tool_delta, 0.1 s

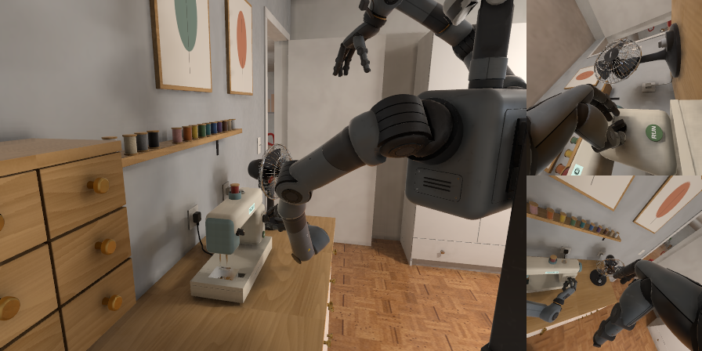R 272 -96 1045, 0 100 0, -51 0 86, 96, tips 17 -13 122, 29 106 124, 6 107 125, -18 107 121. L 24 434 1179, -92 16 35, -20 57 -79, 31, tips 17 -23 123, 26 -70 125, 6 -70 124, -13 -40 67. Camera 585, 0 22 98, 100 1 0

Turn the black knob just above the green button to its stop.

R500500500 L500500505500500500501t500500500i500500500r500500500
